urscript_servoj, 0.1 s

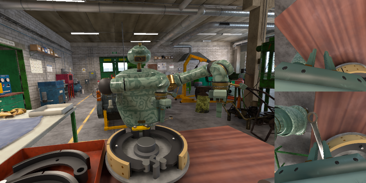R joints 108 -3 -88 90 -124 115 116, 428 88 104, -1 -3 -100, 87 49 -2, 16. L joints 141 57 -125 98 -103 102 -124, 524 351 153, -1 0 -100, 80 -59 -1, 26. Torso joints 205. Base. Camera 1091 -61 358, -99 4 -14, 5 100 -4
servoj([1.8863, -0.0604, -1.5363, 1.5723, -2.1646, 2.0018, 2.0302]) # right
rq_move(217) # right
servoj([2.4579, 0.9936, -2.1799, 1.7139, -1.8058, 1.7825, -2.1609]) # left
rq_move(195) # left
set_torso([0.205])
set_base([0.000, 0.000, 0.0000])

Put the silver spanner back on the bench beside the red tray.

servoj([1.8884, -0.0456, -1.5337, 1.6167, -2.1770, 1.9877, 2.0318]) # right
rq_move(255) # right
servoj([2.4588, 0.9937, -2.1799, 1.7150, -1.8061, 1.7830, -2.1602]) # left
set_base([0.000, 0.000, 0.0003])
